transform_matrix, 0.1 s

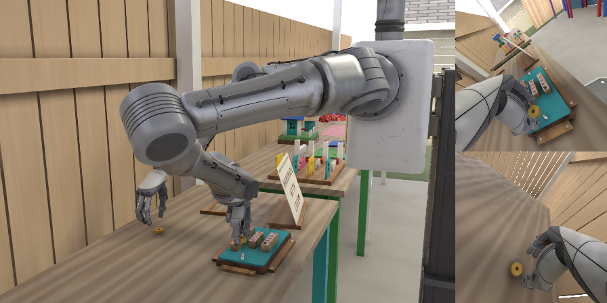R 723 -4 56, 0 0 -100, 18 98 0, 47, tips 13 19 134, 25 82 135, 7 83 135, -11 44 71. L 386 103 86, 0 0 -100, -8 100 0, 22, tips 15 -30 134, 26 -69 136, 7 -68 136, -11 -47 60. Base. Camera -23 1091 543, 40 -89 -21, -91 -41 -1
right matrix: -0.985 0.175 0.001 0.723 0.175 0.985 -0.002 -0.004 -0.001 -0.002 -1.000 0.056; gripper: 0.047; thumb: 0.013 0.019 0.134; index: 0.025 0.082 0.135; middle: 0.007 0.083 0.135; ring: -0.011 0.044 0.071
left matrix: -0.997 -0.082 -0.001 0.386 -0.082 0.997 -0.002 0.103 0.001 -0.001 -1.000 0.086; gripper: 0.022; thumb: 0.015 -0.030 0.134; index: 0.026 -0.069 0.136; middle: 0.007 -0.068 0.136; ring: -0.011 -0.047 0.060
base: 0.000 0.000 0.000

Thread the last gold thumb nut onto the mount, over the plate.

right matrix: -0.985 0.175 0.001 0.722 0.175 0.985 -0.001 -0.005 -0.001 -0.001 -1.000 0.056; thumb: 0.014 0.019 0.134; middle: 0.007 0.083 0.136
left matrix: -0.997 -0.082 0.000 0.387 -0.082 0.997 -0.002 0.101 0.001 -0.001 -1.000 0.086; gripper: 0.007; thumb: 0.015 -0.042 0.131; index: 0.025 -0.062 0.134; middle: 0.007 -0.063 0.134
